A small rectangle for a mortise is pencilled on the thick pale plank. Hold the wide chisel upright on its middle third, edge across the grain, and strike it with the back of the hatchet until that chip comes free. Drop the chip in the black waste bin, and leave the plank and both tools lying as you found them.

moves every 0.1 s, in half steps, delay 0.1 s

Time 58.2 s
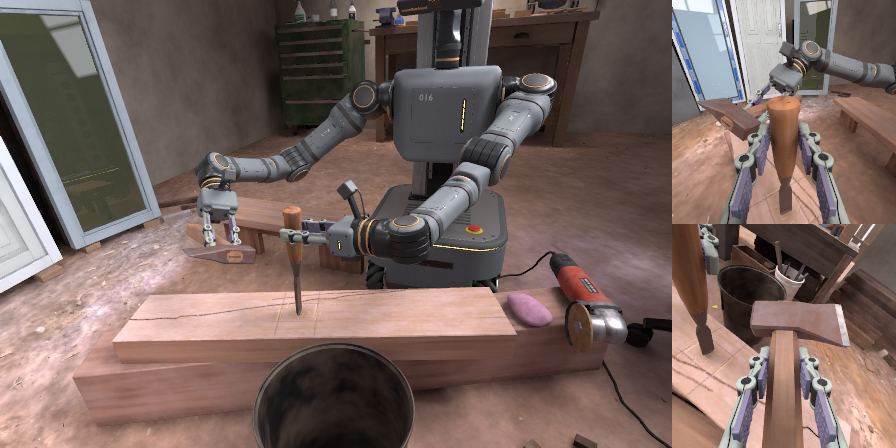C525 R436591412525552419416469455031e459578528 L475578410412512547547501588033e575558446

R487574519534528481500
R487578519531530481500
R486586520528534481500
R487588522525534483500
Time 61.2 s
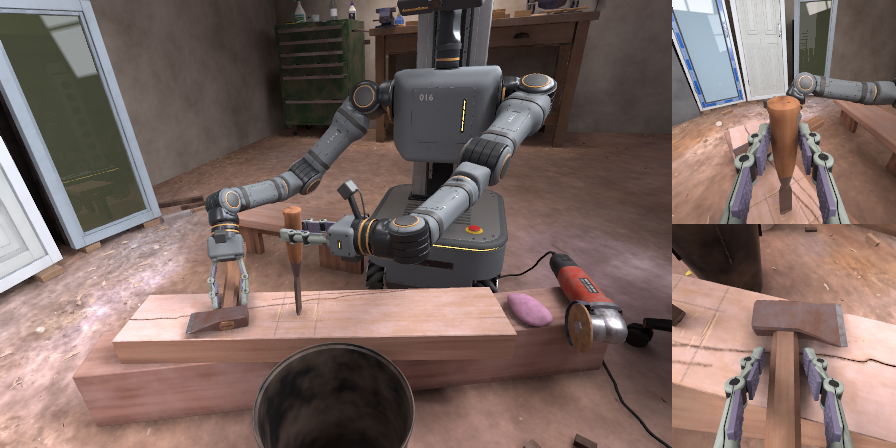C525 R432623417510580442402497479048e467586518 L475578410412512547547501588033e575558446

R500492503545500509500
R501494504545500509500
R501496504546500507500
R501496504546502507500
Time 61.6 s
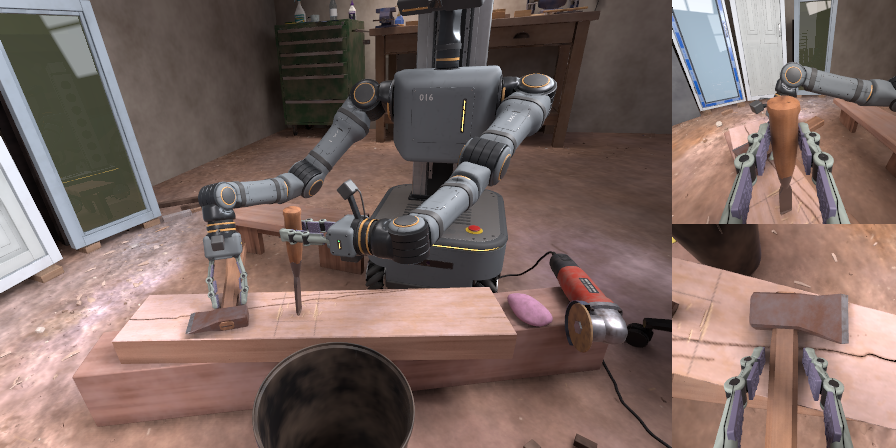C525 R431623418507593463402498478048e470583505 L475578410412512547547501588033e575558446

R501496504543502507500
R501496504539500508500
R501496504529500506500
hold
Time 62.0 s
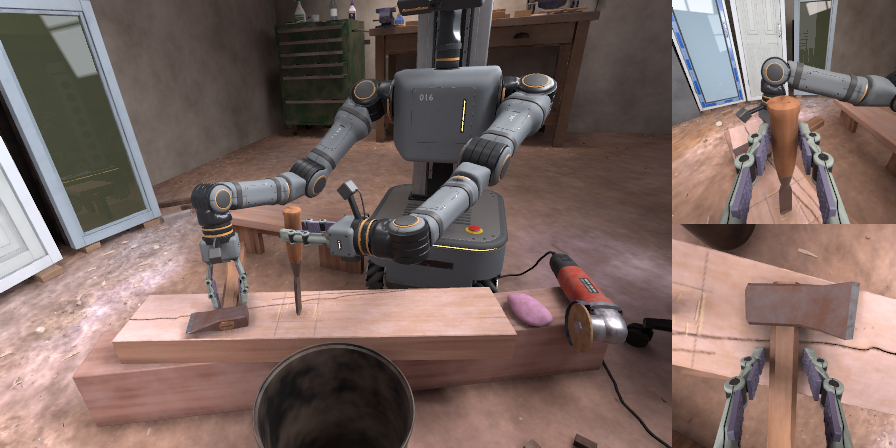C525 R431623419503599486402500479048e474577493 L475578410412512547547501588033e575558446

R501496502508500503500
hold
hold
hold
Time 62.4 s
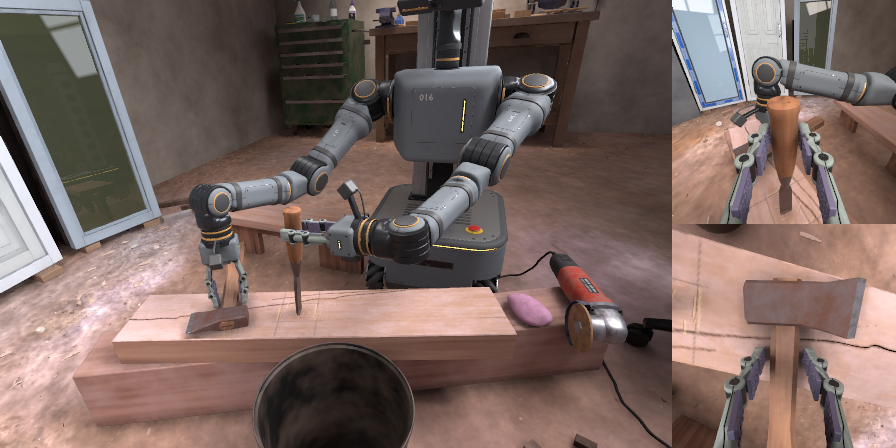C525 R431623419501600492402500479048e475576491 L475578410412512547547501588033e575558446

R501500502500500500497
R501502502
R501504504
hold
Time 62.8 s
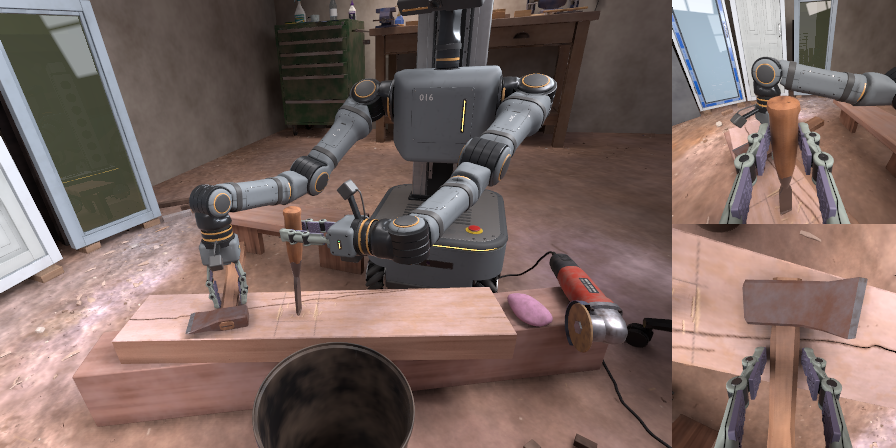C525 R431623419501600492402500479045e475576491 L475578410412512547547501588033e575558446

hold
R501498502
hold
R501498502500500500460
R500498500500500500460
R501498502500500500460
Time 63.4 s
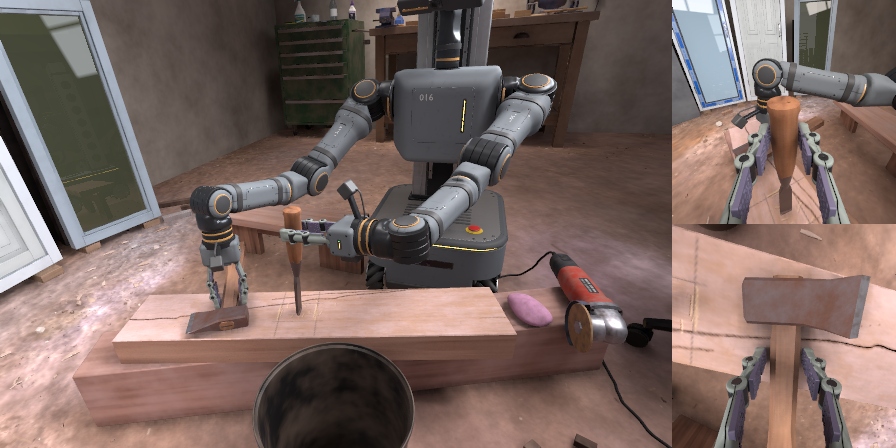C525 R431624419502600492402500479043e475576491 L475578410412512547547501588033e575558446

R500496500500500500460
R501496502500500500466
hold
hold
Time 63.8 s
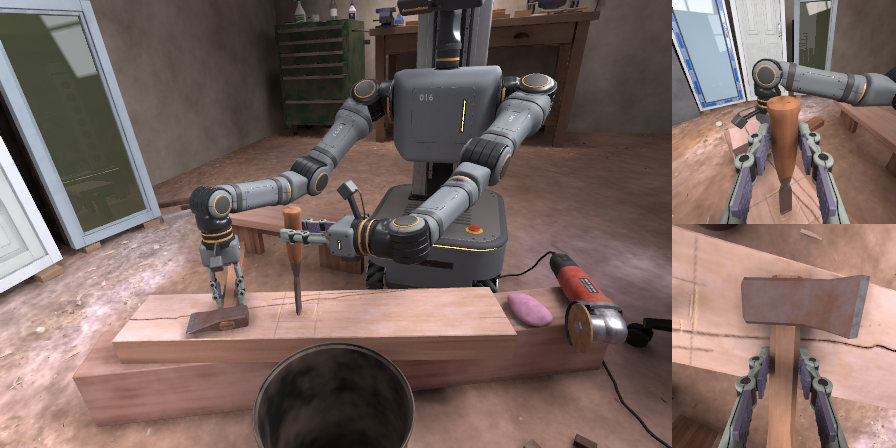C525 R431624419502600492402500479032e475576491 L475578410412512547547501588033e575558446

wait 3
R501492502
R501486502
R501474502
R501460502
R500444497
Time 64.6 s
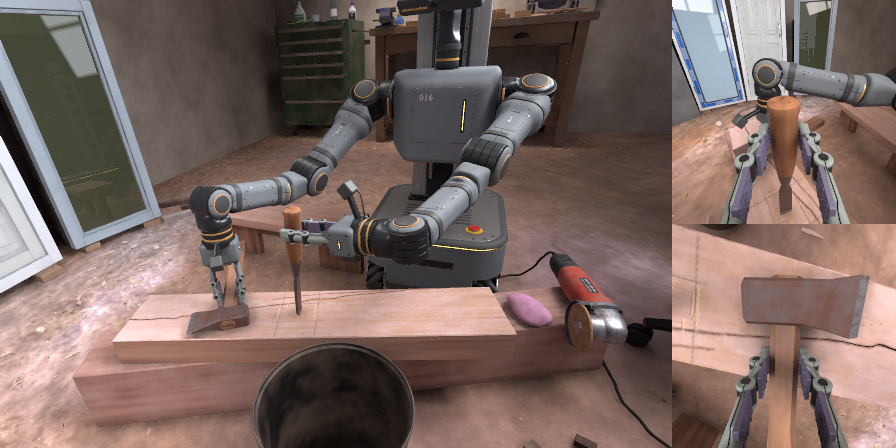C525 R431622419502600493402501479032e474576491 L475578409412512547547501588033e575558446

R500436497496500501500
R500426494491492502500
R502422490484482503500
R504424483477472504500
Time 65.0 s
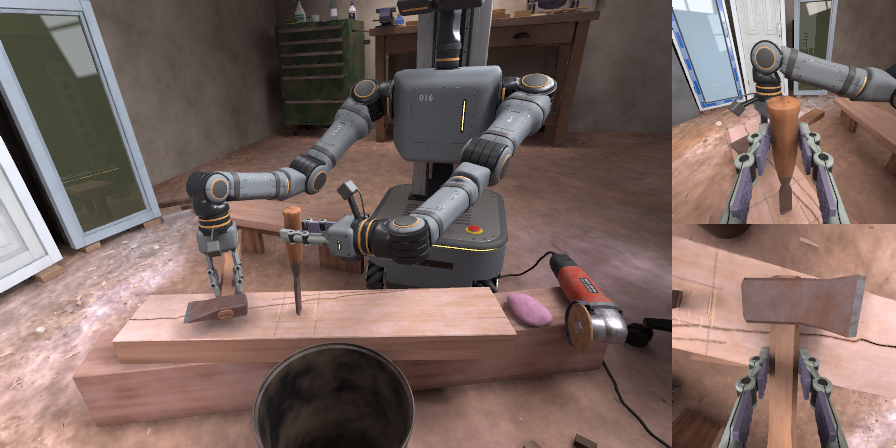C525 R431612418502599489403499475032e473574491 L475578410412512547547501588033e575558446

R507432481473466505500
R507436478470464508500
R509436479470464508500
R511436480468464509500
